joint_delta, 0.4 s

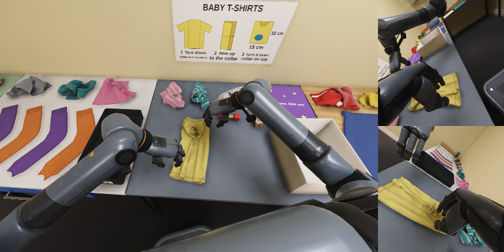R joints 6 47 -11 118 70 -73 -32, 500 -224 130, 2 3 -100, 47 88 3, 19, tips 17 31 123, 25 67 124, 6 66 124, -14 66 121. L joints 23 39 -46 132 61 -76 -21, 369 -11 143, -1 0 -100, 5 100 0, 30, tips 17 -24 124, 26 -70 125, 6 -70 125, -15 -70 121. Torso joints 696. Base. Head -14 53. Camera 122 -19 663, 59 -15 -79, -25 -97 0

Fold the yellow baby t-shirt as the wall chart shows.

R590462406429462496491490t500501501i500496500m500494500r500495500 L500500500500500500500501t500500500i500500500m500500500r500500500 B500500500
